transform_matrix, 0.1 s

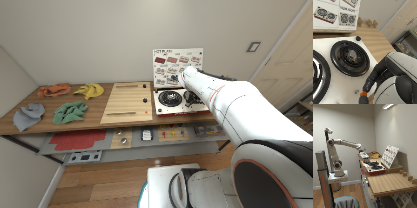R 494 -132 118, -1 2 -100, 51 -86 -2, 1, tips 25 49 155, 26 80 157, 9 62 94, -14 59 84, -31 58 76. Base. Head -5 45. Camera 21 149 621, 70 -6 -71, -9 -100 0
matrix: 0.859 0.513 -0.011 0.494 0.513 -0.858 0.018 -0.132 -0.001 -0.021 -1.000 0.118; gripper: 0.001; thumb: 0.025 0.049 0.155; index: 0.026 0.080 0.157; middle: 0.009 0.062 0.094; ring: -0.014 0.059 0.084; little: -0.031 0.058 0.076
base: 0.000 0.000 0.000
head: -0.087 0.787

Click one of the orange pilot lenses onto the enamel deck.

matrix: 0.825 0.565 -0.005 0.491 0.565 -0.825 0.000 -0.186 -0.004 -0.003 -1.000 0.113; gripper: 0.000; thumb: 0.025 0.052 0.154; index: 0.026 0.077 0.156; middle: 0.009 0.062 0.095; little: -0.030 0.058 0.076
head: -0.087 0.784
